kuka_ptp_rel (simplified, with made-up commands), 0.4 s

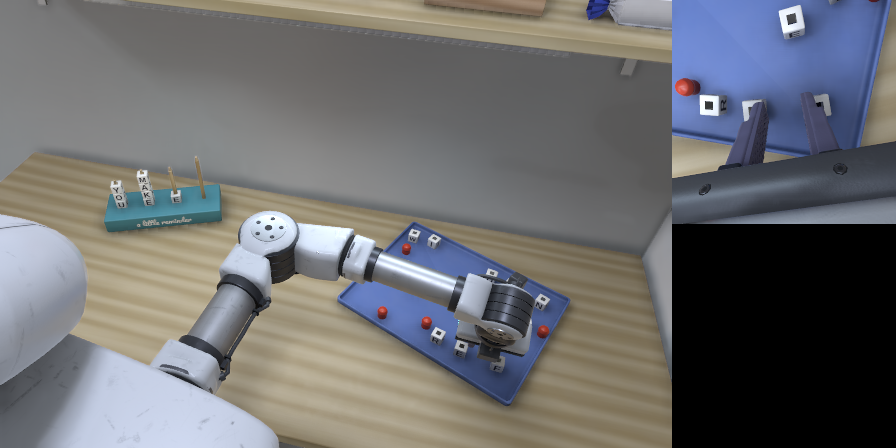R joints -7 94 92 99 110 90 -96, 716 -345 56, 40 3 -91, 6 -100 0, 32. Torso joints 570. Base. Camera 91 -289 867, 69 26 -68, 36 -93 2

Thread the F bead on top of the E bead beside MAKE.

PTP_REL {A1 4.37, A2 -0.44, A3 0.51, A4 -3.65, A5 0.16, A6 -0.04, A7 -0.18}
